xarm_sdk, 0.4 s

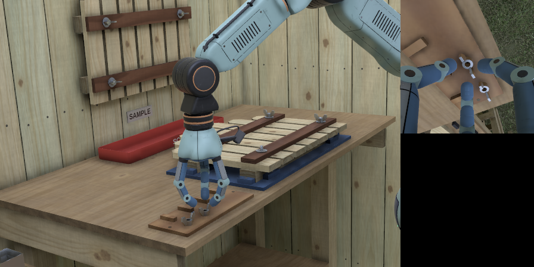R 349 435 46, -1 -1 -100, -38 93 0, 31, tips 0 -24 147, 20 12 146, -20 12 147. Base. Camera -211 1445 467, 47 -85 -24, -88 -47 -6
arm.set_servo_cartesian([349.4, 435.4, 46.0, -179.7, -0.4, -157.8])
arm.set_gripper_position(187)
arm.move_thumb(0.0, -23.8, 146.9)
arm.move_index(20.2, 11.8, 146.3)
arm.move_middle(-20.5, 11.5, 146.8)
base.move(0.0, 0.0, 0.0)

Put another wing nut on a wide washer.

arm.set_servo_cartesian([349.1, 435.3, 39.9, -179.7, -0.2, -157.7])
arm.move_index(20.5, 12.0, 146.4)
arm.move_middle(-19.9, 11.7, 146.9)
